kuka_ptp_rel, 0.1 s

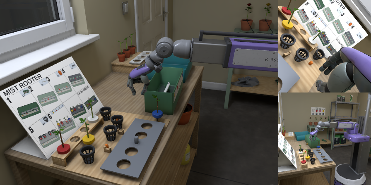R joints -12 94 100 -4 -56 -1, 731 144 154, 4 -7 -100, 98 22 2, 20, tips 15 30 122, 23 65 123, 6 65 123, -9 31 78, -18 32 70. Torso joints 610. Camera 338 1007 616, 37 -82 -44, -92 -39 -5

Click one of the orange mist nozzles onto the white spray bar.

PTP_REL {A1 -1.91, A2 -0.47, A3 9.5, A4 -1.35, A5 0.18, A6 1.62}
